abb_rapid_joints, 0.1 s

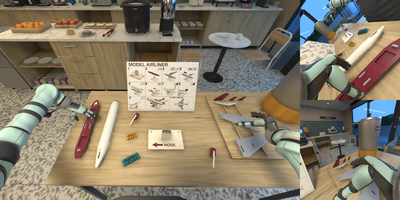R joints -12 46 13 133 41 -75 120, 418 -400 203, 66 38 -65, 50 -87 0, 81, tips 13 -10 103, 18 89 104, 3 90 105. L joints 42 45 -20 55 122 -107 -55, 511 349 75, 0 0 -100, -4 100 0, 68, tips 13 1 105, 17 -80 106, 4 -79 105. Torso joints 319. Base. Head 0 42. Camera 104 0 631, 70 0 -71, 0 -100 0
T_ROB_R: MoveAbsJ [-12.2,45.6,12.9,132.8,40.5,-74.8,120.4], vmax, fine, tool0;
T_ROB_R: g_MoveTo 80.6;
T_ROB_R: Set_thumb [12.7,-10.5,103.3];
T_ROB_R: Set_index [17.8,89.1,104.2];
T_ROB_R: Set_middle [3.5,89.7,105.2];
T_ROB_L: MoveAbsJ [41.8,45.3,-20.0,54.7,122.4,-107.0,-55.2], vmax, fine, tool0;
T_ROB_L: g_MoveTo 67.9;
T_ROB_L: Set_thumb [12.7,1.0,104.7];
T_ROB_L: Set_index [17.4,-79.8,105.6];
T_ROB_L: Set_middle [3.6,-79.2,105.2];
Set_torso [318.9];
Set_base [0.0,0.0,0.0];
Set_head [0.0,42.0];

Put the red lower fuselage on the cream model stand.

T_ROB_R: Set_thumb [12.6,-10.3,103.3];
T_ROB_R: Set_index [17.8,89.0,104.3];
T_ROB_R: Set_middle [3.4,89.6,105.3];
T_ROB_L: MoveAbsJ [41.5,44.3,-19.9,53.0,121.2,-106.1,-57.1], vmax, fine, tool0;
T_ROB_L: g_MoveTo 68.0;
T_ROB_L: Set_thumb [12.8,1.3,104.7];
T_ROB_L: Set_index [17.3,-79.8,105.6];
T_ROB_L: Set_middle [3.7,-79.4,105.2];
Set_base [0.1,0.2,0.0];
